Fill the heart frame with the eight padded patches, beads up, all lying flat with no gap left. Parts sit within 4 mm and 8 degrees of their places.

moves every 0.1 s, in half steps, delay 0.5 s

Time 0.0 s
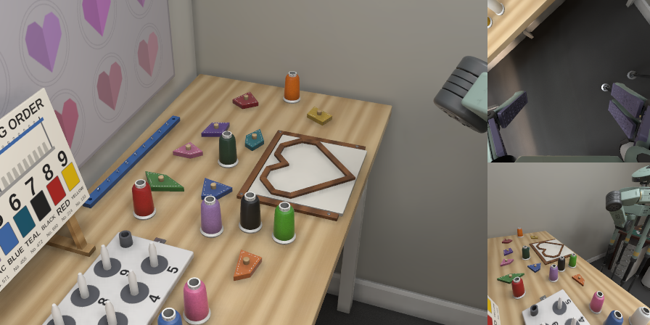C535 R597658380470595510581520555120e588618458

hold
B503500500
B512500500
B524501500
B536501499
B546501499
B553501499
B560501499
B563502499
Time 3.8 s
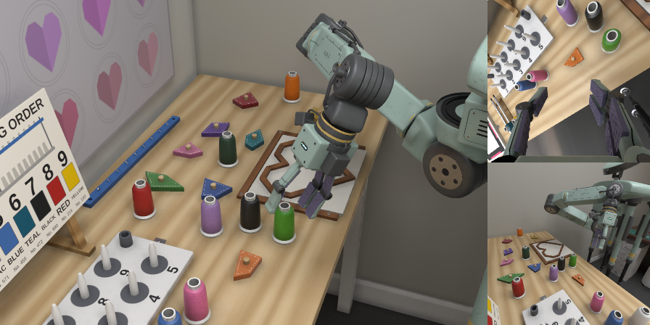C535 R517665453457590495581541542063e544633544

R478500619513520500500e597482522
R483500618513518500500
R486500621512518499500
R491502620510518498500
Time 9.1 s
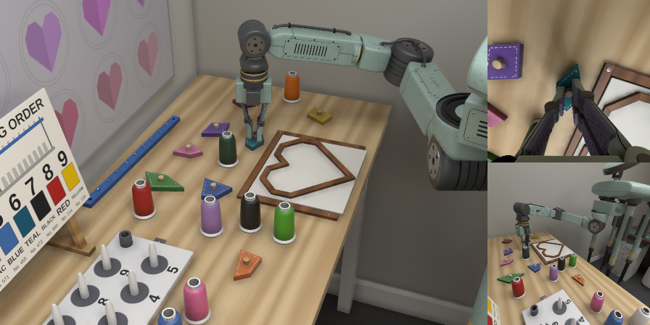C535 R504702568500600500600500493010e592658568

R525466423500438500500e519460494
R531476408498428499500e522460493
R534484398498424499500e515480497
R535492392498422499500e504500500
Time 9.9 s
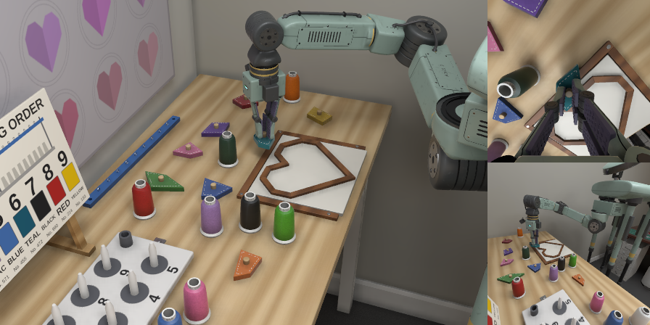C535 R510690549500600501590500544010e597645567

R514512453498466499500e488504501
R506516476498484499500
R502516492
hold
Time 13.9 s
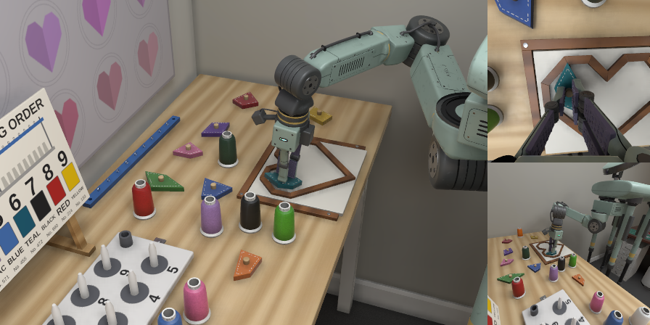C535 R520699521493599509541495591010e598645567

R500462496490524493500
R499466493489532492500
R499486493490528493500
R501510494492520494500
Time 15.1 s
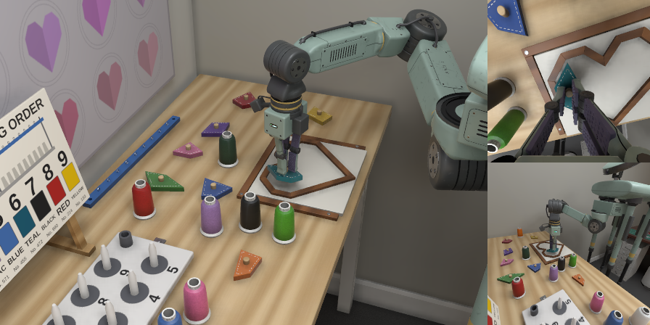C535 R519693519501600501562499578010e595641566

R498514499
R500512500
R500510500
R500510500
R500512500
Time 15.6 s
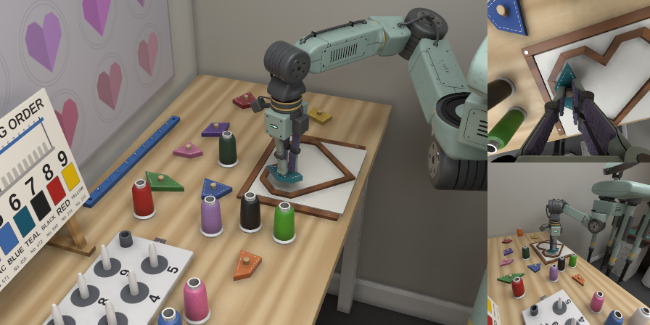C535 R520693519501600501562499578010e596640566

R500512500
R498512499
R496510498
R497508496
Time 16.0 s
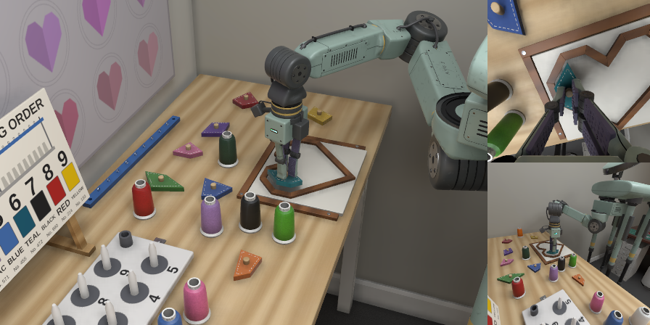C535 R519696519500600500563500578010e596642566

R499506497
hold
hold
R500502500500500500515
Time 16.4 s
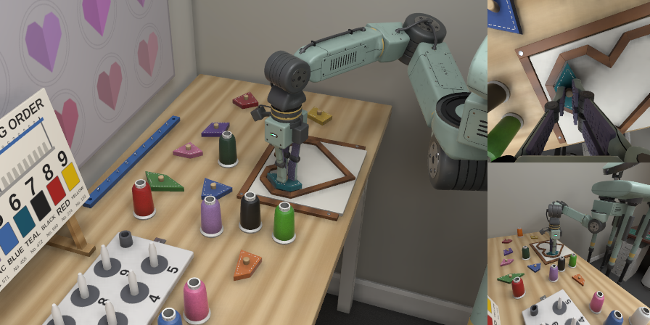C535 R519699519500600500563500578010e596643566

hold
hold
hold
hold
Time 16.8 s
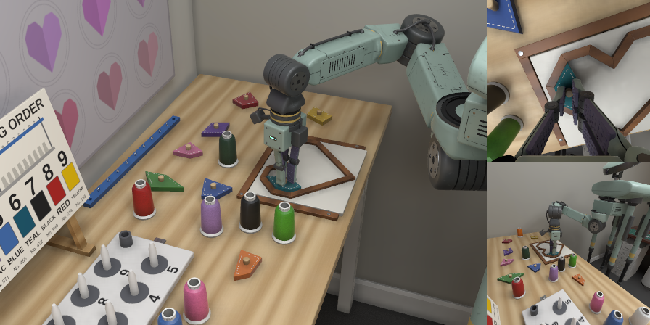C535 R519700518500600500563500578010e595644566

hold
hold
hold
R500488500
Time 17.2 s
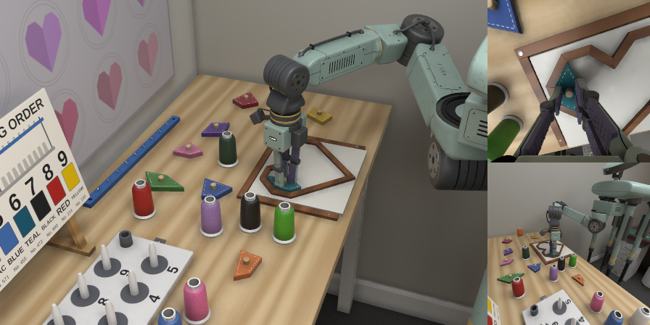C535 R519700518500600501563499578024e595644566

R500476504
R497468528501504503500e518482496
R491468556504510509500
R485476585512520520500
R481486608518528530500
R481492617525532538500e582506494
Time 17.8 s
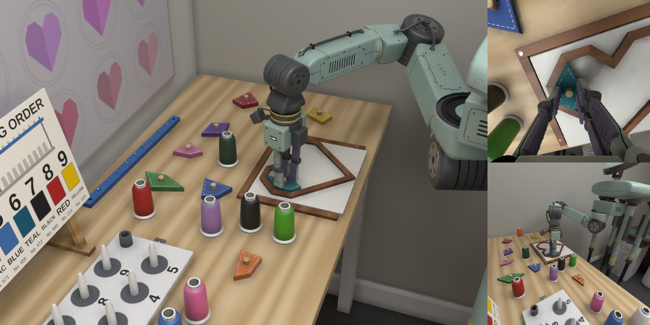C535 R519699518500600500563500578025e595643566

R482496624531534544500
R482498619531532544500
R478500622529532543500
R477502624523532537500
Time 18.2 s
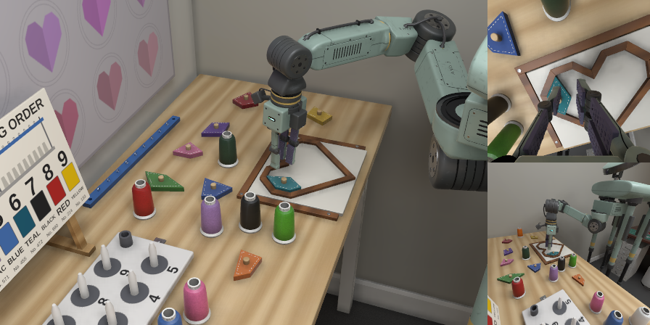C535 R518693527495600503567501574025e602641566

R476502623514532530500e516528499
R475502625505532521500
R475502625499530515500
R475502620493530512500
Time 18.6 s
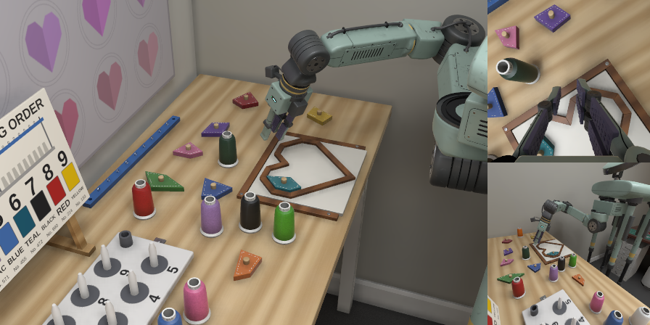C535 R513692555468591528582511556025e618645564

R478500610493530514500
R481500592493528514500
R483500570491526513500
R487500545494520511500
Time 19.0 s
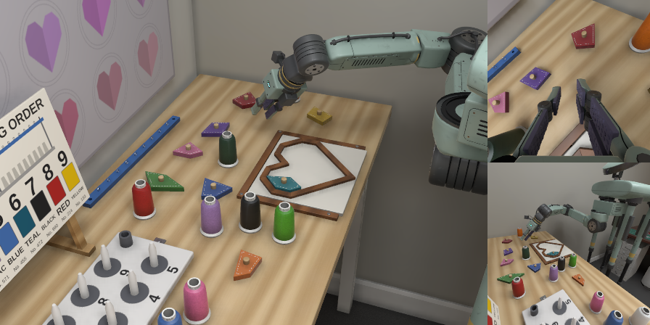C535 R508692581459579546590525537025e623651564

R492502528496512507500e487502502
R495502513
hold
hold
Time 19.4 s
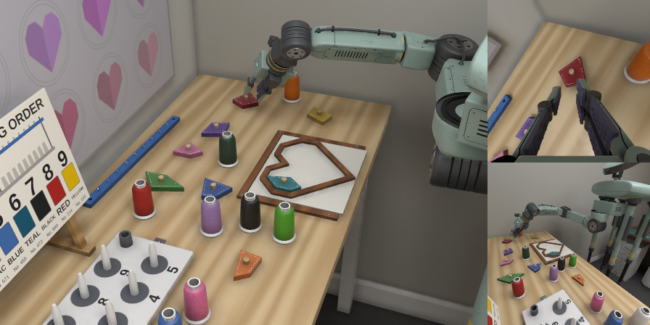C535 R504692605462578550593535515025e616656566

hold
R498502504492502494500
R496504507481502485500
R492510511466500475500
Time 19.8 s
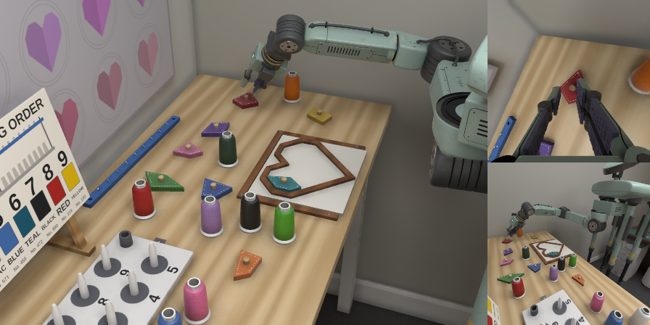C535 R502692612463578551592540505025e613657567

R490516515454500467500
R488516514452500466500
R489514512457500470500
R492516511464500474500
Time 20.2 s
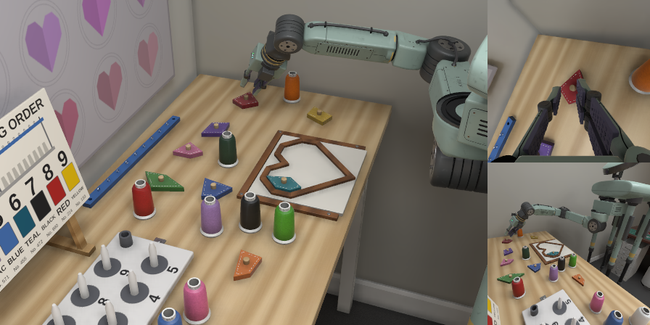C535 R502692613465580550592538504025e612656567

R493518512471500478500
R496522507482500486500
R500522504
R503518504
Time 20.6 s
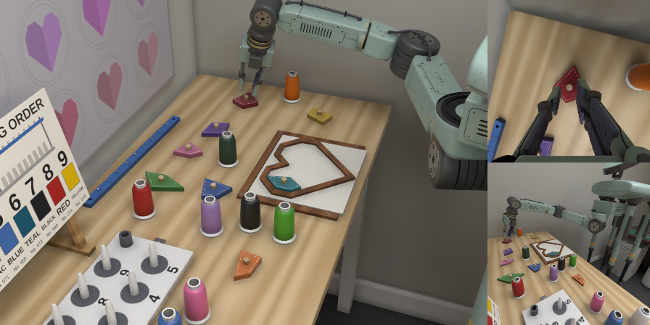C535 R500695615484596522598517495025e592653568

R503514504
R499508502500502500475
hold
R500500500
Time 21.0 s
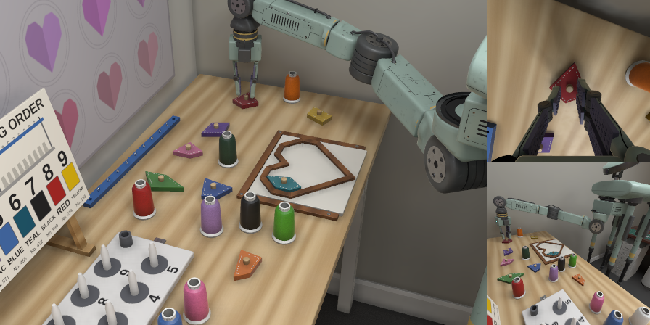C535 R498698617499600501600502494025e570653563

hold
hold
hold
hold
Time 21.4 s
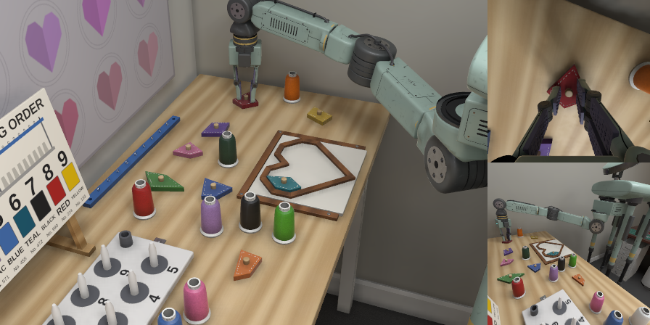C535 R499702617500600500600500493024e570654564

hold
hold
hold
R500490500
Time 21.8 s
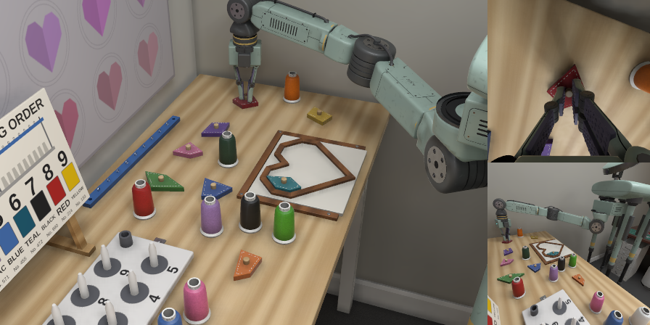C535 R499702617500600500600500493011e570654564

R502478496
R508462484e521476502
R518456466500498500500
R535458439
R548468414500498500500
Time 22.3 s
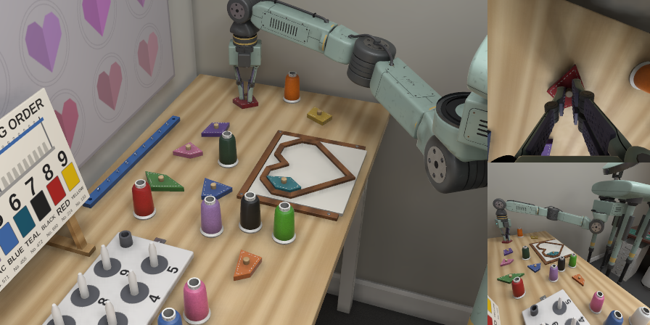C535 R499702617500600500600500493010e570654564

R556478398498496499500e603496514
R559486393e597480504
R561492390496496498500e592470497
R560496391e582482494
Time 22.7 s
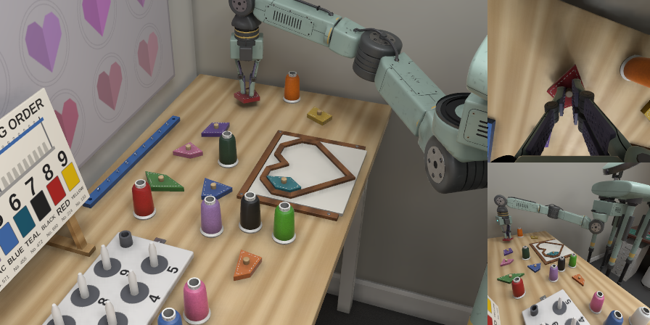C535 R500695614499600500600501493010e575650564

R560498391496498500500e574492492
R558500390496496500500e568498491
R556500394e557498490
R558502390e556500489
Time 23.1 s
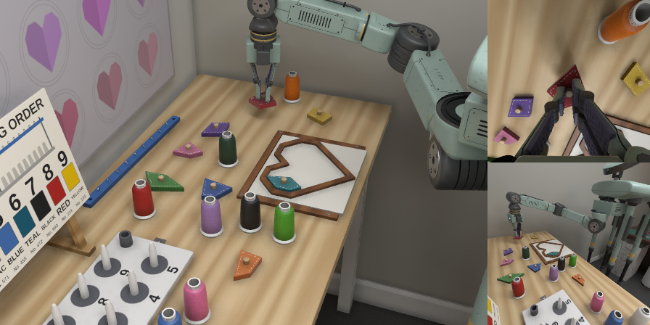C535 R510690596499600501600501495010e596648567

R560502391498496499500e549500488
R560504391e545502488
R553506399496496498500e540500489
R546508413e528498490
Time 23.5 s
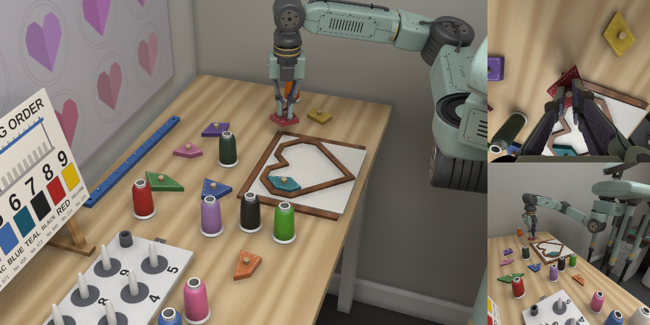C535 R524689570499600501600501498010e613645565

R537510429e520500492
R528514447498498499500e513508498
R514518469e509506500
R504518488e504508502
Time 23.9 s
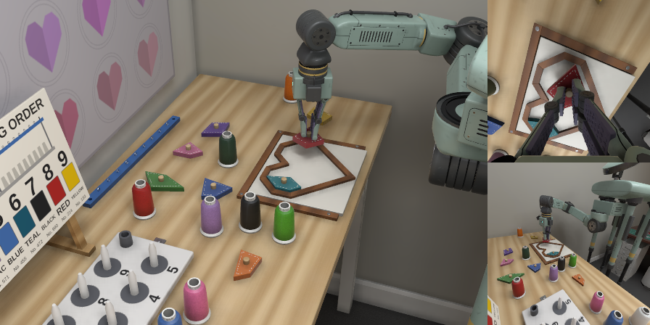C535 R537690547499600501600501500010e625644563

R501512498e502506501
hold
hold
hold
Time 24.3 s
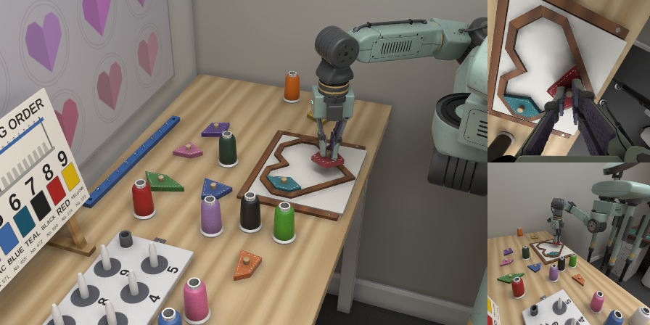C535 R545692531500600500600500502010e630645561

R499502502
R499504502
R500508500
R500510500
